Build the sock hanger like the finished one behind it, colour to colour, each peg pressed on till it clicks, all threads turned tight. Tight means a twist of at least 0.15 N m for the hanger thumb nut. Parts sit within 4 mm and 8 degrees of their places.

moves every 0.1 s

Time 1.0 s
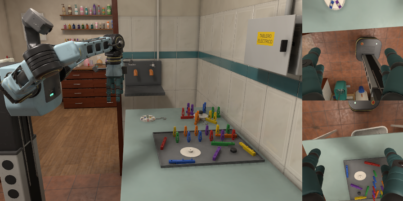C517 R460568494500600500498500600112t519434631i519566631m481566631r481434631e414525434 L448575604500600500501500400112t519566631i519434631m481434631r481566631e389533651

R499500499 L499499499
B501499504
B503496515
B505491531
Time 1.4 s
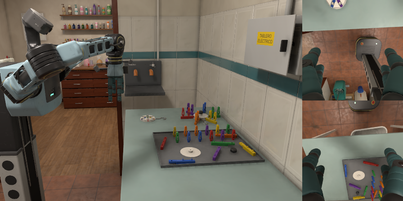C517 R462568496500600500495500600112t519434631i519566631m481566631r481434631e416525434 L447575606500600500504500400112t519566631i519434631m481434631r481566631e387533651

B508487545
B511485557
B512483565
L499500500 B513481570
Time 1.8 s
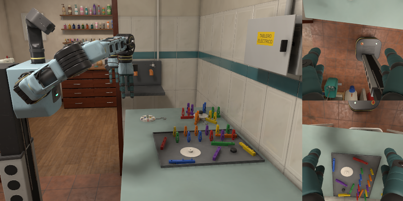C517 R472568510500600500478500598112t519434631i519566631m481566631r481434631e435525441 L437575615500600500522500402112t519566631i519434631m481434631r481566631e372533649

R498499500 L498500500 B514481572
B514481570
B512483565
B510485556
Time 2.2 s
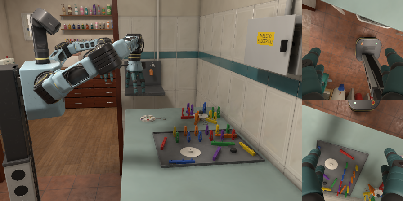C517 R480568528500600500459500591112t519434631i519566631m481566631r481434631e458525453 L425575624500600500541500409112t519566631i519434631m481434631r481566631e353533644

B508488544
B505492530
B502496515
B501498509
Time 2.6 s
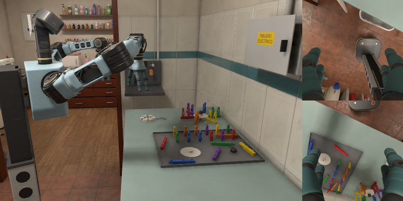C517 R481568535500600500452500588112t519434631i519566631m481566631r481434631e468525460 L419575627500600500548500412112t519566631i519434631m481434631r481566631e344533640

B501495516
B501490531
B501485546
B502481557
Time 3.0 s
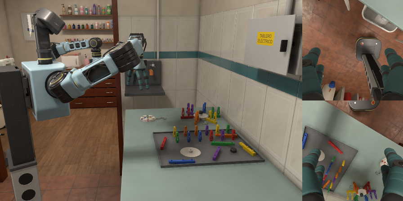C517 R481568544500600500443500582112t519434631i519566631m481566631r481434631e475525466 L409575629500600500557500418112t519566631i519434631m481434631r481566631e336533635

B502479565
B503477570
B503477572
B503478570
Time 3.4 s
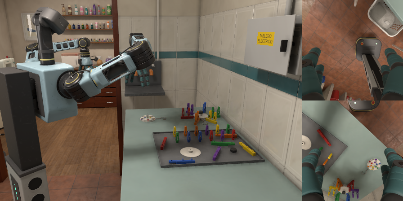C517 R479568560500600500427500568112t519434631i519566631m481566631r481434631e488525482 L391575627500600500573500432112t519566631i519434631m481434631r481566631e318533619

B502480564
B502482555
B502486544
B501490530
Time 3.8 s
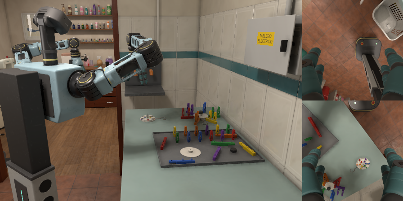C517 R475568571500600500417500556112t519434631i519566631m481566631r481434631e497525498 L378575624500600500583500444112t519566631i519434631m481434631r481566631e306533604

B500495515
B499497509
B498496516
B496491531
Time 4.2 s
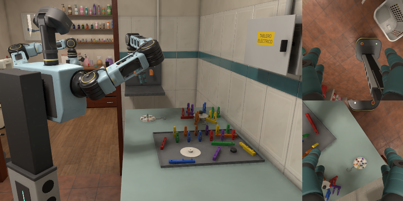C517 R473568574500600500415500552112t519434631i519566631m481566631r481434631e499525502 L373575623500600500585500448112t519566631i519434631m481434631r481566631e303533599

B495486546
B493482557
B492480565
B492479571
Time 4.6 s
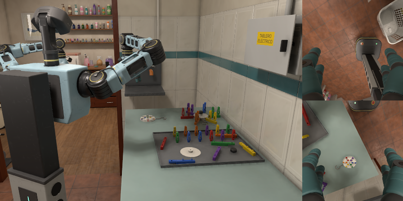C517 R464568583500600500407500536112t519434631i519566631m481566631r481434631e501525515 L357575613500600500593500464112t519566631i519434631m481434631r481566631e293533579

B492478572
B492478570
B493480564
B494484556
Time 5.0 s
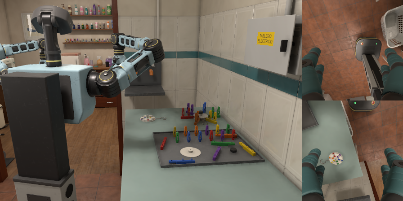C517 R451568590500600500401500517112t519434631i519566631m481566631r481434631e502525532 L341575599500600500599500483112t519566631i519434631m481434631r481566631e284533552

B495487544
B496491530
B498496514
hold
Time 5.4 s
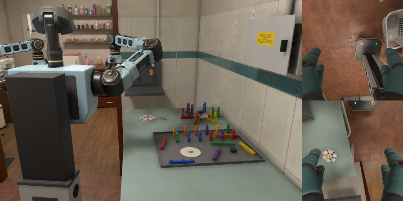C517 R446568593500600500400500509112t519434631i519566631m481566631r481434631e501525540 L335575592500600500600500491112t519566631i519434631m481434631r481566631e282533538

hold
B500500500
R501500501502501500500
R502502505504502500500
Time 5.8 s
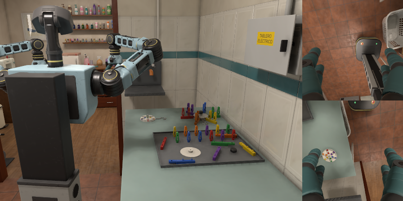C517 R446568593500600501400500510112t519434631i519566631m481566631r481434631e501525540 L335575593500600500600500491112t519566631i519434631m481434631r481566631e282533538

R504505512509504500500
R505507521513506500500e505509501
R507508530519508501500e507513501
R508507538524510502500e509516501
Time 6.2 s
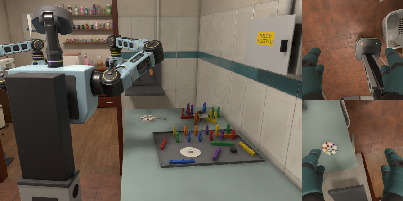C517 R448571601501599516401498516112t519434631i519566631m481566631r481434631e502527540 L335575593500600500600500491112t519566631i519434631m481434631r481566631e282533538

R509504545530511503500e511517499
R509499550535511504500e513520498
R509492554539510506500e514522497
R508483554543508508500e516525495
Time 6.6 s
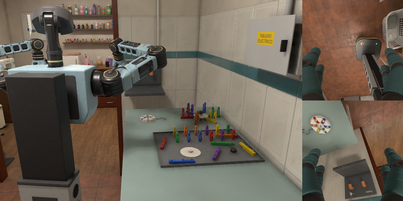C517 R451570619502586551404487526112t519434631i519566631m481566631r481434631e506533540 L335575593500600500600500491112t519566631i519434631m481434631r481566631e282533538

R506472551547505510500e517526492
R502461545550501512500e519529489
R497451534552497512500e518527487
R490445521552490512500e518528485
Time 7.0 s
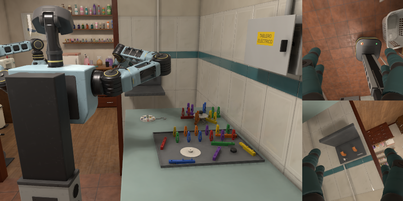C517 R452557634495547588407465514112t519434631i519566631m481566631r481434631e511542537 L335575593500600500600500491112t519566631i519434631m481434631r481566631e282533538

R475452512549479510500e515532488
R461473507541468505500e510532493
R473482499535464502500e513528485
R508472481532466499500e523520463
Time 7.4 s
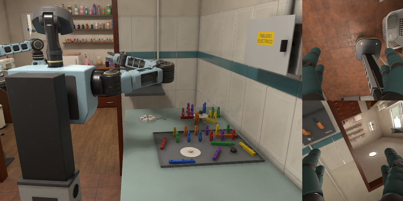C517 R442546638464503593413463468112t519434631i519566631m481566631r481434631e515551533 L335575593500600500600500491112t519566631i519434631m481434631r481566631e282533538

R543464458528470496500e532514437
R563472437521473489500e533507419
R570497425509477480500e526505411
R572527423495483472500e515506410
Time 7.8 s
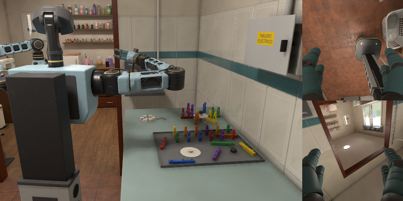C517 R460538618438491578424484438112t519434631i519566631m481566631r481434631e525554509 L336575592500600500600500491112t519566631i519434631m481434631r481566631e282533538

R577554425481491467500e505507413
R585571427470500465500
R593578426463509466500e489505423
R599578422458518469500e483504430
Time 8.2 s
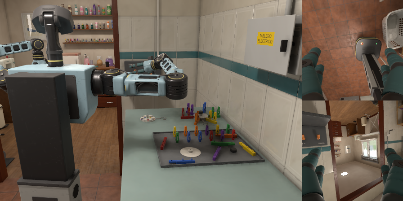C517 R487561594443537573420493441112t519434631i519566631m481566631r481434631e524556481 L335575593500600500600500491112t519566631i519434631m481434631r481566631e282533539

R600571417457525473500e478505438
R595560415459529477500e477504446
R585548415462530481500e476503455
R572537420467530484500e478503463
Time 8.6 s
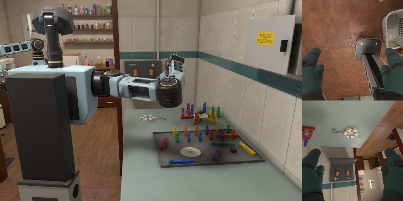C517 R513579569473573562406493467112t519434631i519566631m481566631r481434631e516558462 L336575592500600500600500491112t519566631i519434631m481434631r481566631e283533539

R558527429472527487500e481503470
R543519441478523490500e484502477
R529512457484516493500e490500487
R517506473490510496500
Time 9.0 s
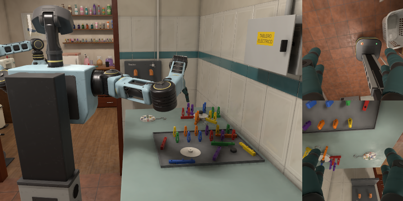C517 R530588547498590543400499496112t519434631i519566631m481566631r481434631e510559453 L335575592500600500600500491112t519566631i519434631m481434631r481566631e283533539

hold
hold
hold
hold
R499499499
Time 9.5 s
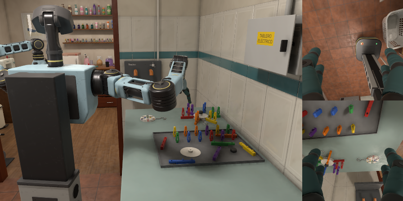C517 R531588545500591540400500499112t519434631i519566631m481566631r481434631e509558453 L335575593500600500600500491112t519566631i519434631m481434631r481566631e283533539

hold
hold
R498498498
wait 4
R500502499e500503500 L499502499e500503500
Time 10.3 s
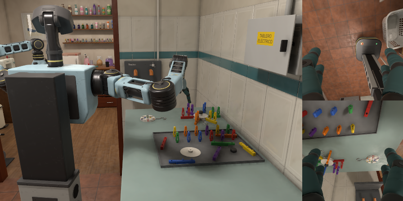C517 R531588545500591540400500499112t519434631i519566631m481566631r481434631e509558452 L335575593500600500600500491112t519566631i519434631m481434631r481566631e283533539

R500509499e500510500 L499508499e500510500
R500518499e500518500 L499518499e500518500
R499526499e499524499 L500526499e500525500
R499531499e499527499 L500532499e499529500
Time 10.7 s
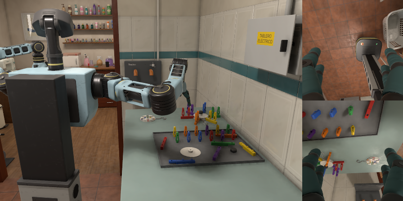C517 R531593545500591540400500499112t519434631i519566631m481566631r481434631e509563452 L335580593500600500600500491112t519566631i519434631m481434631r481566631e282537539

R499531499e499527499 L500532499e499529500
R499527499e499527499 L499528499e499527500
R499523499e500525500 L499523499e500524499
R499516499e501523501 L499515498e501521499
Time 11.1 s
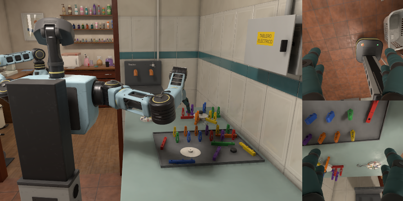C517 R531602545500591541400500499112t519434631i519566631m481566631r481434631e509572452 L335589593500600500600500491112t519566631i519434631m481434631r481566631e282546539

R500508499
R500502499
L500500499
hold
hold
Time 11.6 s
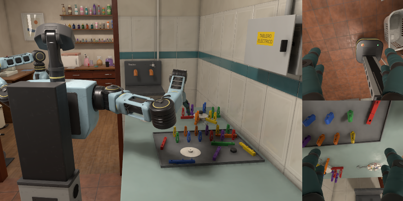C517 R531604545500591540400500499112t519434631i519566631m481566631r481434631e509575453 L336591593500600500600500491112t519566631i519434631m481434631r481566631e283550539

Rt500507500i500493500m500493500r500507500
R499501499t500512500i500488500m500488500r500512500
R499503499t500511500i500489500m500488500r500511500
R499505499t500511500i500489500m500489500r500511500
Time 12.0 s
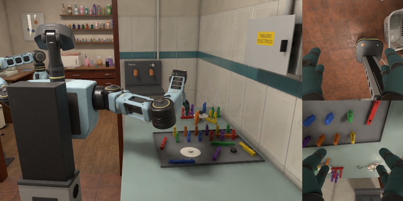C517 R531605545500591540400500499093t519446631i519555631m481554631r481445632e509575452 L336591593500600500600500491112t519566631i519434631m481434631r481566631e283550539

R500506498t500511500i500489500m500489500r500511500
R500507498t500511500i500489500m500489500r500511500
R500507499t500511500i500489500m500489500r500511500
R499508499t500511500i500489500m500489500r500510500
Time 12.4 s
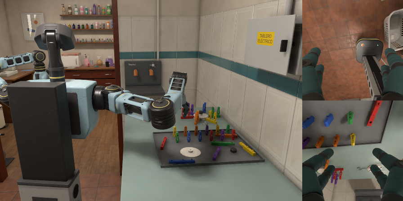C517 R531607545500591540400500499067t519460631i519542632m481542632r481458632e509575452 L336591593500600500600500491112t519566631i519434631m481434631r481566631e283550539

R499508499t500511500i500489500m500489500r500511500
R499508499t500512500i500489500m500489500r500511500
R500508499t500512500i500488500m500488500r500511500
R500508499t500511499i500488499m500488499r500512499
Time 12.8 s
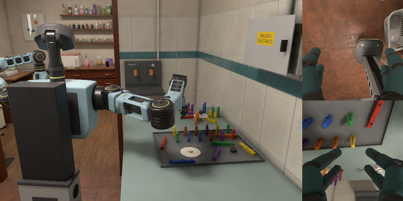C517 R531610545499591540400500499039t519474632i519529632m481529632r481470632e508575451 L336591593500600500600500491112t519566631i519434631m481434631r481566631e283550539

R500508499t500506499i500493499m500494499r500511499
R500508499t500504500i500494500m500494500r500506500
R499508498t500501500i500498500m500498500r500501500
R499508499t500510497i500485496m500485496r500513496
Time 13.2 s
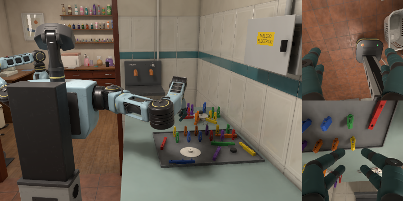C517 R531613545499591540400500499027t519479631i519523631m481523631r481477631e508575451 L336591593500600500600500491112t519566631i519434631m481434631r481566631e283550539

R499508499t500501500i500498500m500498500r500502500
R500508499t500509497i500486495m500486495r500515495
R500508499t500495502i500504502m500504502r500496502
R500508499
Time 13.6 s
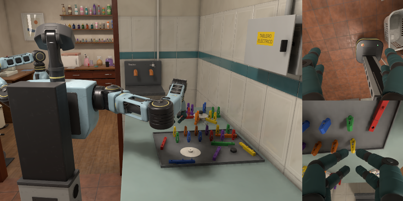C517 R531616545499591540400500499016t519483630i519515630m481515630r481485630e508575451 L336591593500600500600500491112t519566631i519434631m481434631r481566631e283550539

R499508499e499504499
R499508498t500498500i500504501m500504501r500496501
R499507498
R500506499
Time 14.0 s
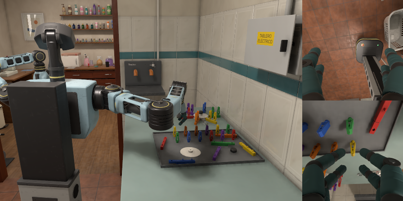C517 R531619545500591540400500499025t519480631i519520631m481520631r481480631e507576450 L336591593500600500600500491112t519566631i519434631m481434631r481566631e283549539

R500504499
hold
R499501499
hold
hold
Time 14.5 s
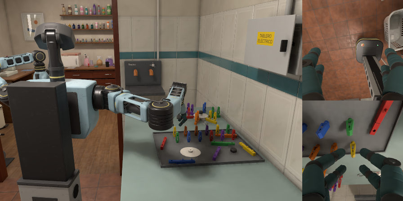C517 R531620545500591540400500499025t519480631i519521631m481521631r481479631e507576450 L336591593500600500600500491112t519566631i519434631m481434631r481566631e283549539

hold
R499500504
R499500510501501500500
R498500518501502500500
R498500523
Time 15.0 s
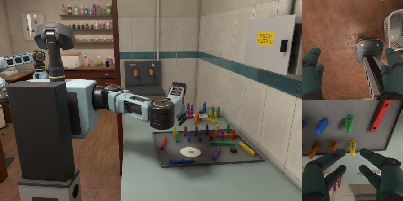C517 R531620548500591541400500500025t519480631i519521631m481521631r481479631e509576452 L336591592500600500600500491112t519566631i519434631m481434631r481566631e283549539

R498501523500502500500
R498501519
R498500512
hold
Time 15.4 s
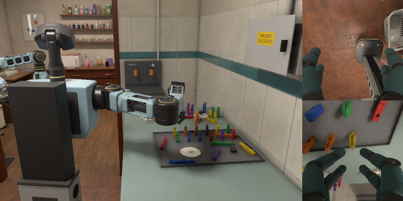C517 R531620555500591541400500501025t519480631i519521631m481521631r481479631e513574458 L336591593500600500600500491112t519566631i519434631m481434631r481566631e283549539

hold
hold
hold
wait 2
R501500499
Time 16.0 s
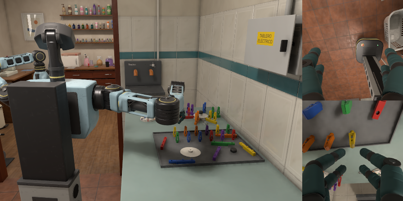C517 R531620555500591541400500502025t519480631i519521631m481521631r481479631e514574458 L336591593500600500600500491112t519566631i519434631m481434631r481566631e283549539

hold
hold
hold
hold
R499503500500499499500
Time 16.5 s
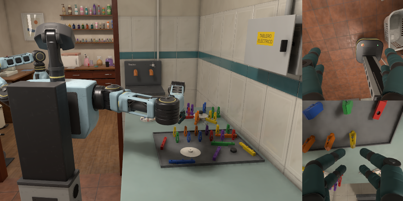C517 R531620555500591541400500502025t519480631i519521631m481521631r481479631e514574458 L336591593500600500600500491112t519566631i519434631m481434631r481566631e283549539

R499507502500497499500e501505501
R499514504500494499500e503504505
R499519506500493500500
R498521507500494500500
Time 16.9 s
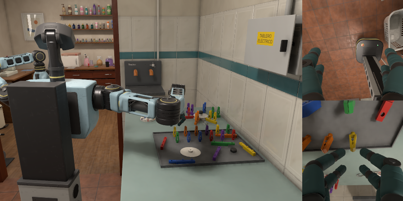C517 R531625557499591541400500495025t519480631i519521631m481521631r481479631e515575460 L336591593500600500600500491112t519566631i519434631m481434631r481566631e283549539

R498520507t500504500i500494500m500494500r500506500
R499516505
R499511504t500504501i500494500m500494500r500506500
Rt500504501i500494500m500494500r500506500
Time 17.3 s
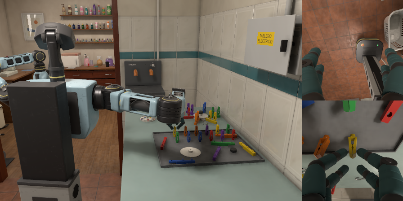C517 R531630559498591541400500493015t519484631i519515631m481515631r481485631e516575462 L336591593500600500600500491112t519566631i519434631m481434631r481566631e283549539

Rt500505500i500494500m500494500r500506500
Ri500498500m500498500r500502500
Rt500509496i500488495m500488495r500512495
Rt500517491i500474485m500476486r500524486
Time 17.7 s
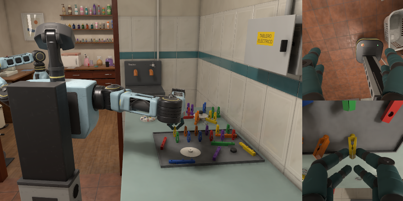C517 R531631559498591541400501493008t519488631i519512631m481507629r481493630e516575462 L336591593500600500600500491112t519566631i519434631m481434631r481566631e283549539

Rt500524487i500464476m500468478r500532478
Ri500464475
Rt500523487i500464475m500471479r500529479
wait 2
R500496499
R500492499
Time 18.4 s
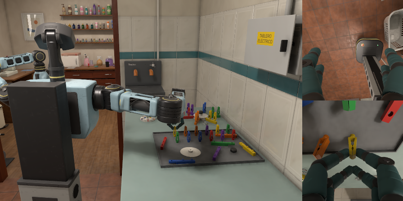C517 R531630559498591541400500494006t519489630i519511631m481505628r481495628e516575462 L336591593500600500600500491112t519566631i519434631m481434631r481566631e283549539

R500482499499505501500
R502473499498510502500
R507465497497518503500e502500504
R513461493496525504500
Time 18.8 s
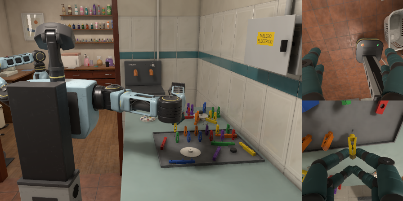C517 R532622559501592539400498506006t519489630i519511631m481505628r481495628e516574462 L336591593500600500600500491112t519566631i519434631m481434631r481566631e283549539

R524463486496530504500
R535469478496533503500
R547479470496532502500
R556488464496529501500t500522488i500463474e495498493
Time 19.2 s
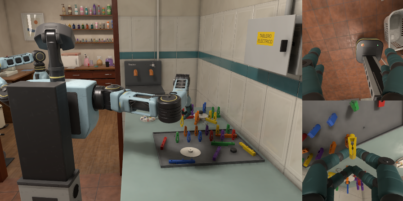C517 R544612551510594533409495541006t519489630i519511631m481505628r481495628e516573462 L335591593500600500600500491112t519566631i519434631m481434631r481566631e283550539

R563495460497527500500e496499493
R565498458497525498500e497499494
R566500456498524498500e497499495
R566500455498524497500e499499498
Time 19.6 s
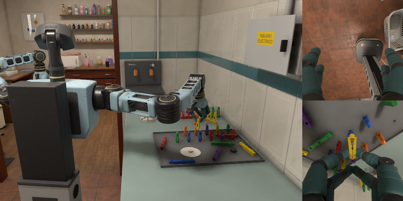C517 R565612537518595526424497565006t519489630i519511631m481505628r481495628e515573460 L336591593500600500600500491112t519566631i519434631m481434631r481566631e283550539

R566500455499524497500e501498501
R566499455499524496500e503498504
R566499455500524495500
R566500455500524495500
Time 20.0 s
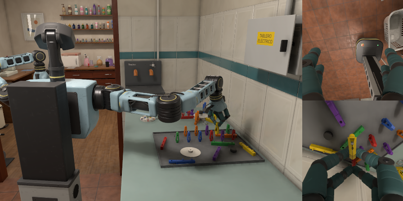C517 R587612522527594519444499583006t519489630i519511631m481505628r481495628e515573461 L336591593500600500600500491112t519566631i519434631m481434631r481566631e283549539

R565500455501523495500
R563499456501522494500
R556499460501520494500
R547499465501517495500e509501521
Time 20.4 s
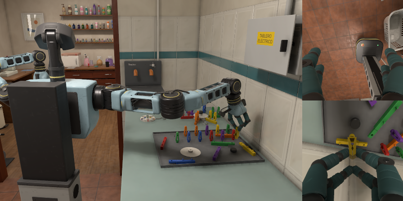C517 R606612508535593513466499594006t519489630i519511631m481505628r481495628e518571466 L336591592500600500600500491112t519566631i519434631m481434631r481566631e283549539

R535499474501513496500
R525499482501509496500
R514499489500506497500
hold
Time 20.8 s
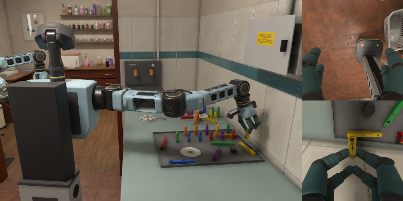C517 R614612502539592510476499597006t519489630i519511631m481505628r481495628e521571472 L336591593500600500600500491112t519566631i519434631m481434631r481566631e283550539

hold
hold
hold
hold
B504498500
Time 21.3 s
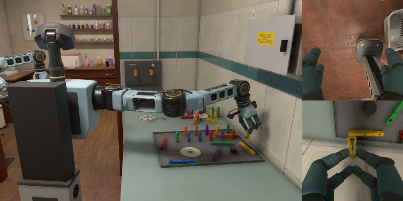C517 R615612502539591510476500597006t519489630i519511631m481505628r481495628e521571472 L336591593500600500600500491112t519566631i519434631m481434631r481566631e283549539

B508495500
R500499501 B507495500
hold
hold
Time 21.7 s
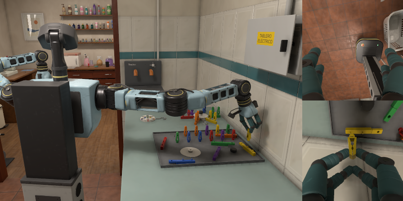C517 R617612505539591509476500597006t519489630i519511631m481505628r481495628e523571474 L338592596500600500600500491112t519566631i519434631m481434631r481566631e284549541

Ri500463472
hold
hold
hold
